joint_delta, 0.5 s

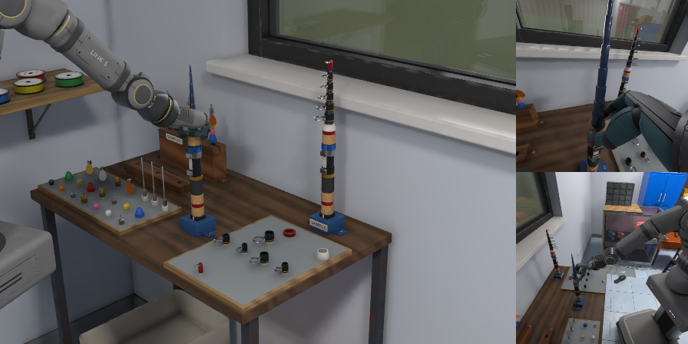R joints 4 27 -13 111 7 -8 54, 591 -136 222, 54 30 -79, 48 -87 0, 13, tips 12 22 104, 12 57 105, 6 37 53. Torso joints 563. Base. Camera -677 -905 748, 83 41 -38, 43 -90 -2

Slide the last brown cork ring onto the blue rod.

R503505502500499496501505t500497500i500504500m500500500 B500500500
